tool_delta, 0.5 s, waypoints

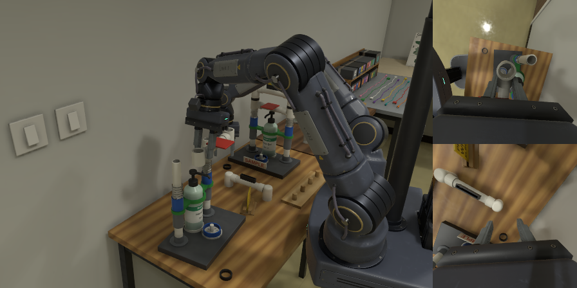R 38 663 1331, 0 100 -7, -100 0 1, 52. L -29 474 950, -10 98 -18, -87 1 50, 30. Base. Camera 791, 1 43 90, 100 -1 0

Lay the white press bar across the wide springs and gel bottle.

R394482560499471482500 L527558487500501497488 B500500500
